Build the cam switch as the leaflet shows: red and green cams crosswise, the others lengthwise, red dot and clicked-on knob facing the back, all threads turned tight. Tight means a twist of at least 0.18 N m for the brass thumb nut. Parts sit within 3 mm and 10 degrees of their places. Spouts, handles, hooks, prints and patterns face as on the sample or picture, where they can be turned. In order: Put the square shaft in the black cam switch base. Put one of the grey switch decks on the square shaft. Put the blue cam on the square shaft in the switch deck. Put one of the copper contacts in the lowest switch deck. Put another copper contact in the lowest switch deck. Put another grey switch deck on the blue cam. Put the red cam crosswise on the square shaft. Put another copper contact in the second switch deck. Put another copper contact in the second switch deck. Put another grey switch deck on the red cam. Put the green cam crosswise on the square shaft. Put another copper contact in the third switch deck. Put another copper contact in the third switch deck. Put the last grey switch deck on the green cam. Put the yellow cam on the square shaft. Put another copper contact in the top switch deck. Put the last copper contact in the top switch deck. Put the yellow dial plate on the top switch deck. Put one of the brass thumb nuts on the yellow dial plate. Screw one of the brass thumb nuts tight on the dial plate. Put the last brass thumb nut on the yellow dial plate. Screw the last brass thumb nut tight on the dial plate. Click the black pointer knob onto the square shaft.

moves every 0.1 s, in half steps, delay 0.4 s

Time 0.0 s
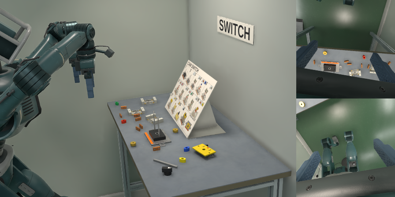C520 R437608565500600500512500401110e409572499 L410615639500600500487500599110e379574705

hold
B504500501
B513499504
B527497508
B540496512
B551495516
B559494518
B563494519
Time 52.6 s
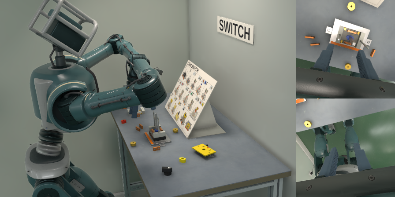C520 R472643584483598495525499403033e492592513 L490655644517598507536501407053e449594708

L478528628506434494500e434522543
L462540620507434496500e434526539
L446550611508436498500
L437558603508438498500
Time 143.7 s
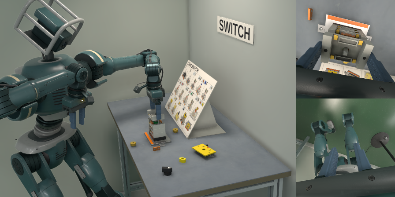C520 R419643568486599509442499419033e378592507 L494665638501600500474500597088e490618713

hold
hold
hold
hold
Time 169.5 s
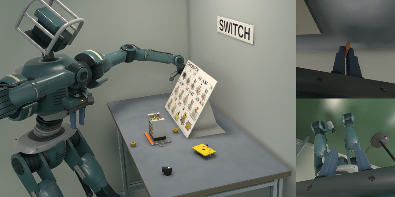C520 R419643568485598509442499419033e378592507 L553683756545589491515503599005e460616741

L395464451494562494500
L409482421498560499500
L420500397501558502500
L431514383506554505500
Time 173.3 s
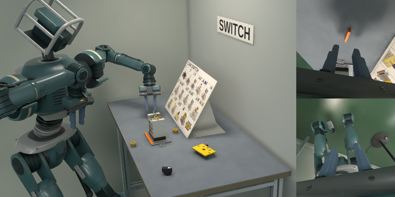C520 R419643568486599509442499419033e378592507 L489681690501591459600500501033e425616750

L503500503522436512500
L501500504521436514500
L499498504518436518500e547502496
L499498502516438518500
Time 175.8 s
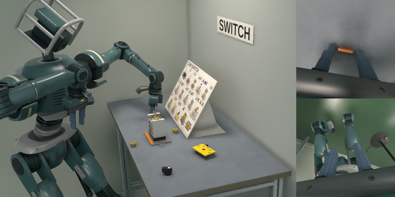C520 R419643568486598509442499419033e378592507 L488692692483598500507501600045e451611745

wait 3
L500500500500500500460
L500500500500500500460
L500500500500500500460
hold
hold
L500500500500500500460
hold
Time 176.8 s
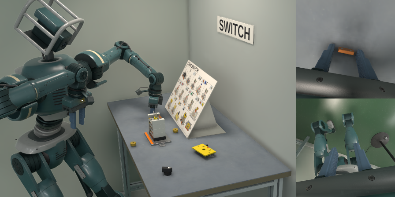C520 R419643568486598509442499419033e378592507 L488693692483599500507501600045e452612745

hold
L500498500
L500488500
L500474500
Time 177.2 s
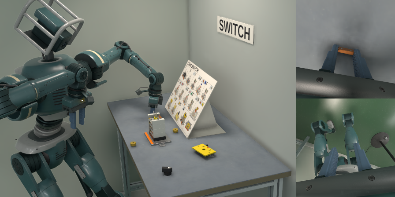C520 R419643568486598509442499419033e378592507 L488693692483599500507501600031e452612745

L497450497
L495428489498498501500
L486418469500494500500e494508502
L475418447501490502500
L467422426501486502500
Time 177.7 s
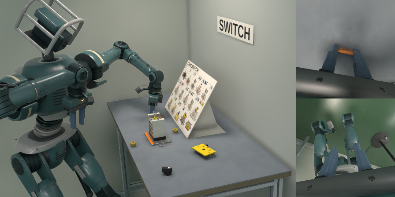C520 R419643568486598509442499419033e378592507 L488689692483599500507501600031e451611745

L461424414501484502500
L463428407500484500500
L469432405498482501500
L488444399498482501500
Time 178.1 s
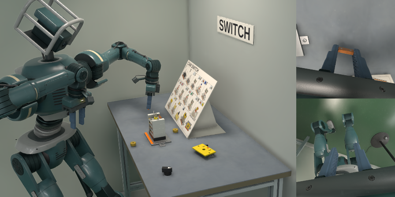C520 R419643568486598509442499419033e378592507 L484672684483598499502501600031e450612746

L510458395499482502500
L533476396501482502500
L547490400500482500500e581498410
L548504416498486499500e558496428
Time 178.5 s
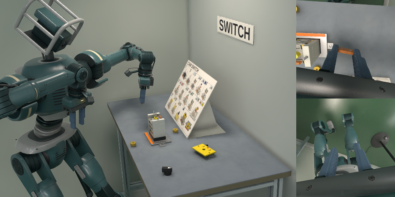C520 R419643568486599509442499418033e378592507 L477657665483599498490501600031e463613739

L539516436498490499500
L526536461
L515550481500496500500
L506548494
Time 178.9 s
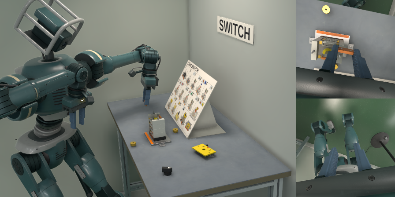C520 R419643568486599509442499418033e378592507 L484652644483598497478500598031e484614721

L502534499
L500518500
hold
hold
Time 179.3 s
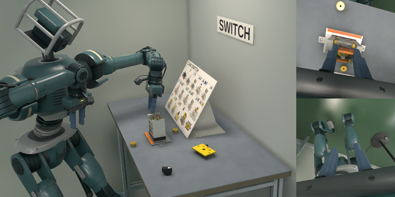C520 R419643568486599509442499418033e378592507 L489660637483598495474500597031e490615713

hold
L500504500501500498500
L498508501501500496500
L498512501501500496500
L500514500
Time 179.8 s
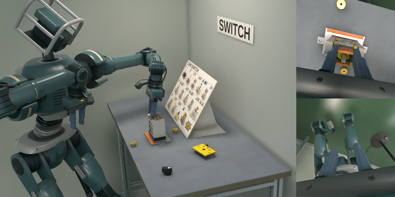C520 R419643568486599509442499419033e378592507 L489663637483598495474500597031e489616714

L500514500
L500514500
L501512502
L500512500
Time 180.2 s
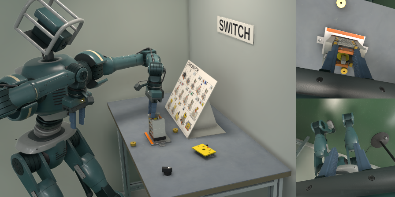C520 R419643568486598509442499419033e378592507 L489665637485599496474500597031e489616714

L500510500
L500506500
L500504500
hold
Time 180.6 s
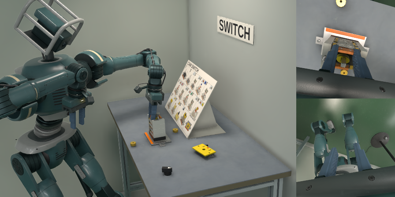C520 R419643568486598509442499419033e378592507 L489668637485599496474500597031e489617714

hold
L500500500500500500510
L500500500500500500503
L500498500
L500488500
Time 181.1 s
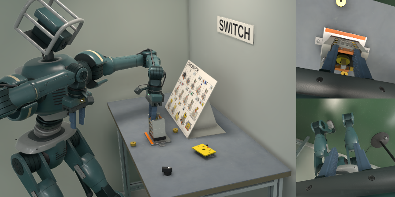C520 R419643568486599509442499419033e378592507 L489669637485599496474500597031e489618714

L500474500
L503454497
L508438493500500500540
L522442483500498500540
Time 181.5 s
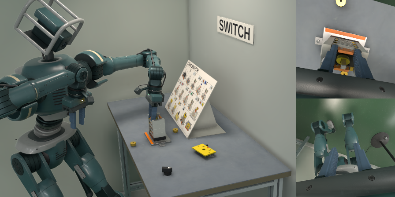C520 R419643568486598509442499419033e378592507 L489669637485599496474500597034e489618714

L539456471501496498540
L562478456503492495540
L580492440502490493540e530492432
L594502432502488493539e530490422
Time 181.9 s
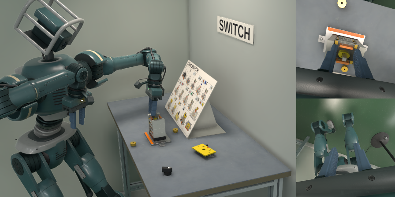C520 R419643568486598509442499419033e378592507 L490662636486599496474500597034e490616713

L599506426502488493500e528490414
L599518426502488493500
L597530427501488491500
L589550429501486491500
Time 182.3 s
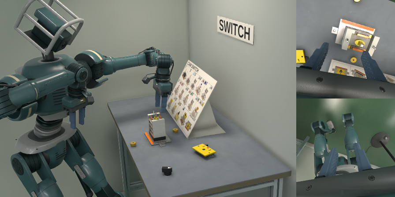C520 R419643568486599509442499419033e378592507 L502654628488599496469500595073e495614702

L583566431501486491500
L574578435503488491500
L567582440503488491500
L552580453501490491500
